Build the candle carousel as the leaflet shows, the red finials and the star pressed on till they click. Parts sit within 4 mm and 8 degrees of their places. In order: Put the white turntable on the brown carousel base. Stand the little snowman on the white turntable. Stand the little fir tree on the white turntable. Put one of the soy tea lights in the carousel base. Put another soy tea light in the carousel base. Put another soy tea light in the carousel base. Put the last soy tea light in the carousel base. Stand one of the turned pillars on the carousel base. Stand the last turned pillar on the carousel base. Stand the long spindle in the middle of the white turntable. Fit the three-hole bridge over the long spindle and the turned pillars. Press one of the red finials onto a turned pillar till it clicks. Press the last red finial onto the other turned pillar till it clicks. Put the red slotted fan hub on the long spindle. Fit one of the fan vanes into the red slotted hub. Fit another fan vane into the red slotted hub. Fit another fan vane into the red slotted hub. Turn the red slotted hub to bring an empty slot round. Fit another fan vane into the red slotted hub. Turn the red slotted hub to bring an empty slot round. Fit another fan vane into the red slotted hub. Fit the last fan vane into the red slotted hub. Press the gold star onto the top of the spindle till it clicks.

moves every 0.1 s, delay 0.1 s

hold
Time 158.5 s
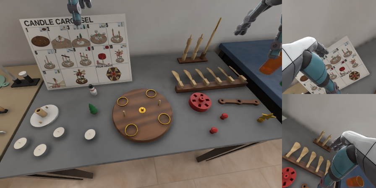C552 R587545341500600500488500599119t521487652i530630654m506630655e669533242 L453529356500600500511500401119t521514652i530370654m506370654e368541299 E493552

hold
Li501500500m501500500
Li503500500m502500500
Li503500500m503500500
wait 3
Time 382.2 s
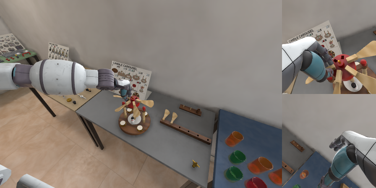C543 R636556325500600500531500595119t521486652i530630654m506630655e653495187 L474630390510600501473504404008t521456652i533428654m509428654e357547324 E518542

Lt500501500i500499500m500499500
hold
Li499499500
Lt500500499i500499500m500499500
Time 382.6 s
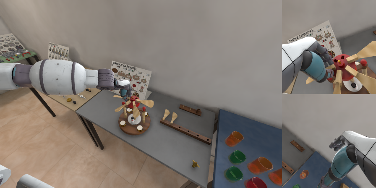C543 R636556325500600500531500595119t521486652i530630654m506630655e652495187 L474630390510600501473504404011t521458653i534427654m509426654e357547324 E518542

Lt500502500i500497500m500498500
Lm500497500
hold
Lt500501500m500499500
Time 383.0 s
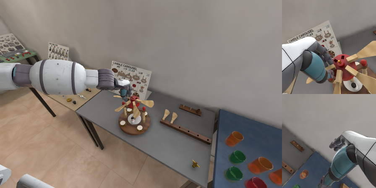C543 R636556325500600500531500595119t521486652i530630654m506630655e653495187 L474630390510600501473504404015t521460652i533424654m509424654e357547324 E518542

Lt500501500
Lt500502500i500499500
Lm500499500
L500499500
L500494500
L500486500
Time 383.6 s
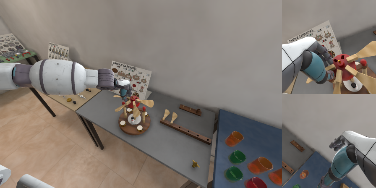C543 R636556325500600500531500595119t521486652i530630654m506630655e653495187 L474630389510600501473504404019t521462653i533422654m509422654e357547324 E518542

L500475500500500501500
L500467500e497487497
L501470499e498488498
L501480499e498492498
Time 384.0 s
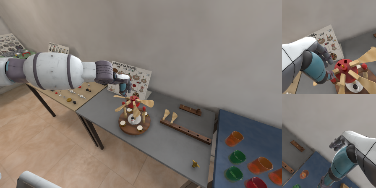C543 R636556325500600500531500595119t521487652i530630654m506630655e653495188 L474619390509600502473504404020t521462653i533422654m509422654e356544323 E518542

L500492500500500500500
hold
hold
L500500500
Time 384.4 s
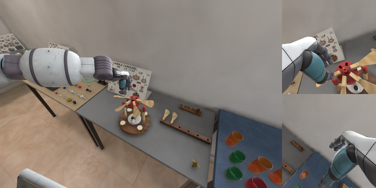C543 R636556326500600500531500595119t521486652i530630654m506630655e653495188 L474615390509600502473504404020t521462653i533422654m509422654e355542323 E518542

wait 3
L500500500
hold
hold
B500501497
